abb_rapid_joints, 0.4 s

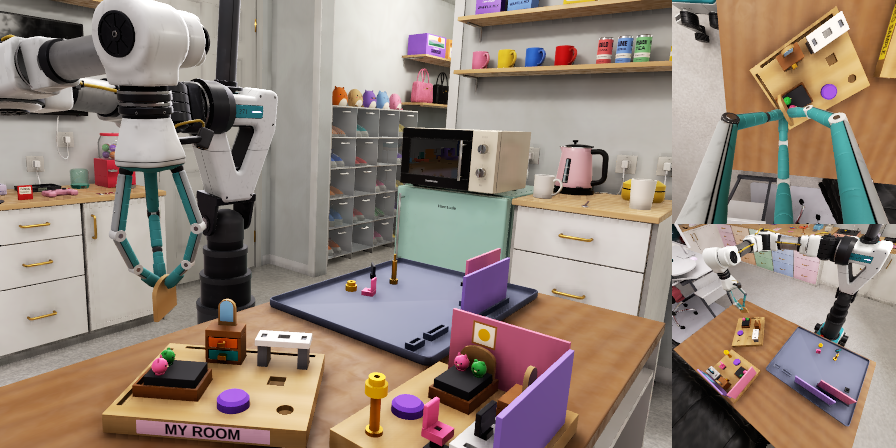R joints 108 72 -94 92 99 -98 47, 549 -513 171, -6 8 -99, 89 -44 -9, 2, tips 0 -6 199, 10 6 200, -5 2 199. Torso joints 270. Base. Camera 1124 -841 374, -64 74 -20, 75 66 3
MoveAbsJ [108.1,72.3,-94.1,92.0,99.2,-98.5,46.9], vmax, fine, tool0;
g_MoveTo 2.1;
Set_thumb [0.0,-6.0,199.1];
Set_index [9.6,6.1,199.7];
Set_middle [-4.8,1.5,199.3];
Set_torso [269.5];
Set_base [0.0,0.0,0.0];

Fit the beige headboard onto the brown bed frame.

MoveAbsJ [102.9,74.2,-95.1,90.9,97.1,-93.5,40.6], vmax, fine, tool0;
g_MoveTo 0.0;
Set_thumb [0.0,1.1,196.7];
Set_index [-2.0,-0.3,194.8];
Set_middle [6.3,-3.5,195.1];
Set_base [0.0,-0.2,0.0];
